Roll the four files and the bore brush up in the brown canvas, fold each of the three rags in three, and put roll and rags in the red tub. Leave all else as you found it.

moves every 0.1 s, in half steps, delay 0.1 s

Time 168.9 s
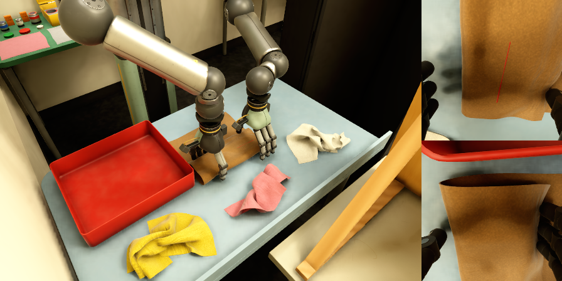C544 R499668400499600500440500580100t500440645i523558647m500558647r477558646e440551393 L533667423500600500440500580120t500570645i523432646m500432647r477432646e524590503

hold
L499500502
hold
hold
Lt500498500
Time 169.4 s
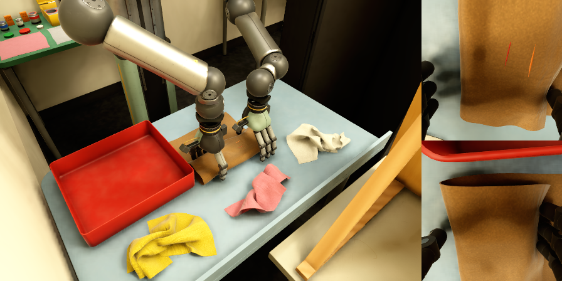C544 R499668400499600500440500580100t500440645i523559647m500558647r477558646e440551393 L534668423500600500440500580121t500571645i523432646m500432647r477432646e525590503

Rt500504500i500498500m500497500r500496500 Lt500496500i500505500m500504500r500504500
Rt500508500i500494500m500494500r500493500 Lt500492500i500508500m500507500r500508500
Rt500511500i500491500m500491500r500490500 Lt500490500i500510500m500510500r500510500
Rt500509500i500489500m500489500r500488500 Lt500489500i500510500m500510500r500511500
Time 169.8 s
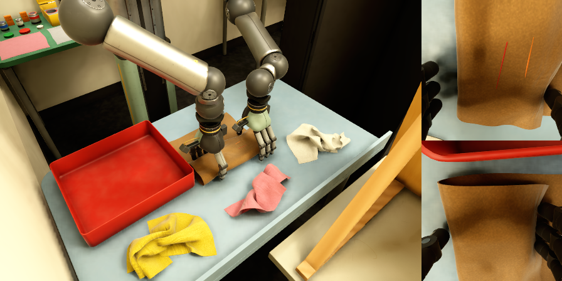C544 R499668400499600500440500580092t500445645i523555647m500555647r477554646e440551393 L534668423500600500440500580111t500566645i523438646m500437647r477438646e525590503

Rt500507500i500489500m500488500r500488500 Lt500491500i500511500m500511500r500511500
Rt500505500i500489500m500488500r500487500 Lt500493500i500511500m500511500r500511500
Rt500505500i500489500m500488500r500488500 Lt500493500i500512500m500511500r500511500
Rt500506500i500488500m500489500r500489500 Lt500492500i500512500m500512500r500512500
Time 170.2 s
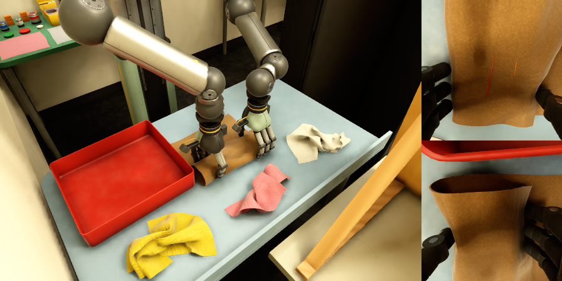C544 R499668400499600500440500580071t500452645i523542647m500541647r477541646e440551393 L534668423500600500440500580091t500558645i523451646m500449647r477450646e525590504

Rt500498500i500495500m500495500r500495500 Lt500490500i500512500m500512500r500512500
Rt500495500i500495500m500495500r500495500 Lt500501500m500512500r500505500
R500500500m500496500r500495500 Li500505500m500505500r500505500
Rt500504500i500498500m500498500r500498500 Li500505500m500505500r500504500
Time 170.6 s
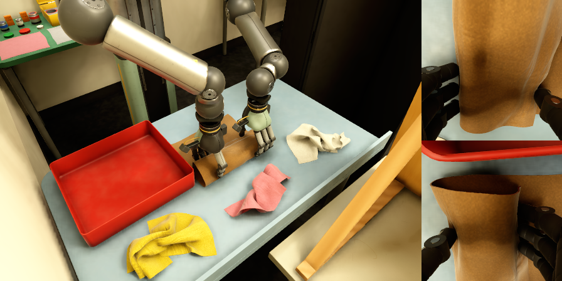C544 R499668400500600500439500580066t500451645i523534647m500535647r477536647e440551393 L534668423500600500440500580082t500557644i523458646m500458647r477460646e525590503

Rt500511499i500497499m500497499r500497499 Li500505500m500505500r500504500
Rt500515499i500495499m500495499r500495499
Rt500514499i500495499r500494499 Lt500494501i500501500m500501500r500501500
Rt500512499i500495499m500493499r500493499 Lt500486501i500502500m500502500r500502500
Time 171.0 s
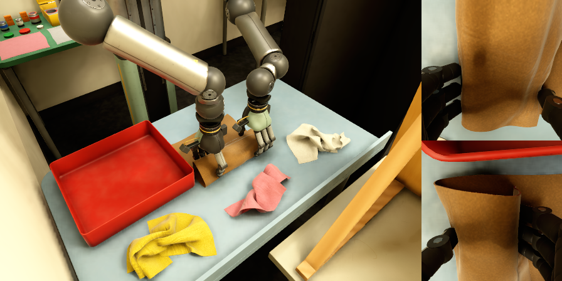C544 R499668400500600500439500580059t500456645i523531646m500533647r477535646e440551393 L534668423501600500440500580083t500560644i523460646m500460647r477462647e525590503

Rt500512499i500494499r500492499 Lt500481501i500504500m500505500r500505500
Rm500493499 Lt500480500i500507499m500507499r500506499
R499502502t500512499m500493499 Lt500485501i500506500m500506500r500505500
R500502500r500492499 Lt500490501i500504500m500504500r500504500
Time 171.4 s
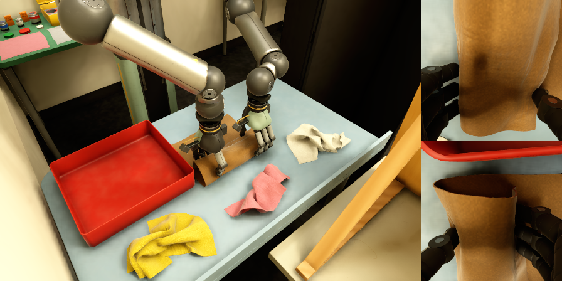C544 R499668400500600500440500580057t500458644i523530646m500532646r477534646e440551393 L534668423501600500440500580077t500554645i523459646m500459647r477461647e525590503

Rm500493499 Li500504500m500505500
R501502498
R502502497
R502502497
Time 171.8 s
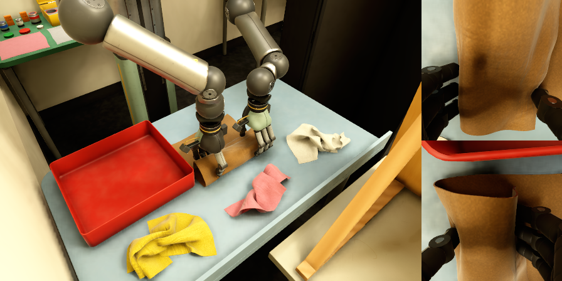C544 R499668399500600500439500580056t500458645i523530646m500532646r477534646e441551393 L534668423500600500440500580077t500553645i523459646m500459647r477461647e524590503

R502502497 L499508502
R503504495
R503504495
R503502495
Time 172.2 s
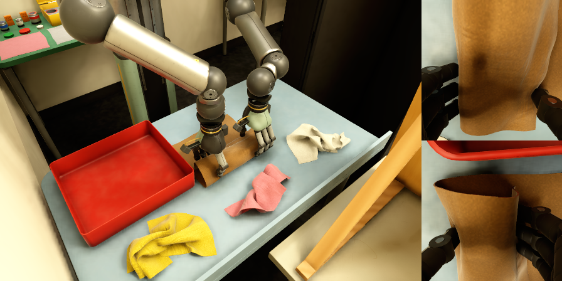C544 R500668399500600500439500579056t500458645i523530646m500532646r477535646e441551394 L534668422500600500440500580077t500553645i523459646m500459647r477461647e525590503

R503504495
R503504495
R503504495
R503504495
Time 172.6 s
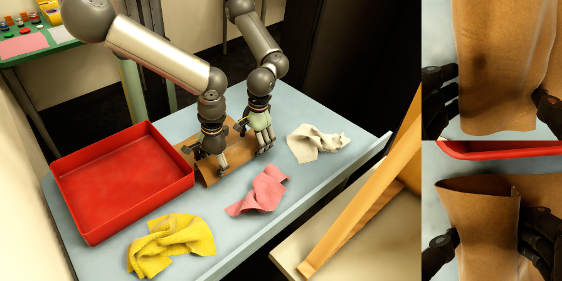C544 R500668398500600500439500579056t500458645i523530646m500533647r477535646e442551394 L534668422500600500439500579077t500553645i523458646m500459647r477461647e525590503

R503504495 L498510503
hold
R502504497
R502504497
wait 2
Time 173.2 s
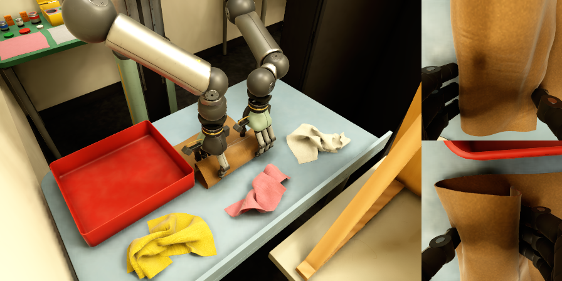C544 R501668398500600500439500579056t500458645i523530646m500533647r477536646e442551394 L534668422500600500439500580077t500553645i523458646m500459647r477461647e525590502

hold
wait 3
R500502500495502497500 L498506506495502497500
R498502503490502493500 L497504508490502493500
R496498507484502487500i500494499 L495500511484502487500
